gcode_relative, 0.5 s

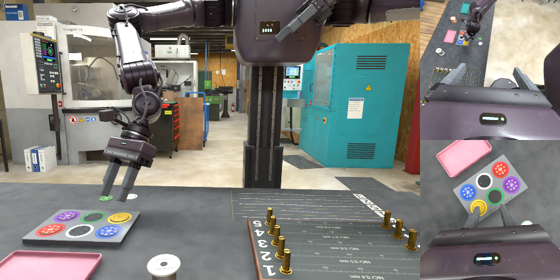R 530 -416 55, 44 -26 -86, -50 -86 0, 46. L 306 -17 428, 5 -73 -68, -100 -6 -1, 110. Camera 1062 -185 277, -98 -4 -19, -4 100 1

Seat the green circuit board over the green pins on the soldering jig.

T1 G91 G1 X-79.1 Y-54.0 Z-4.6 A0.5 B1.0 C-1.4 S45.6
T2 G91 G1 X-0.5 Y-0.5 Z0.1
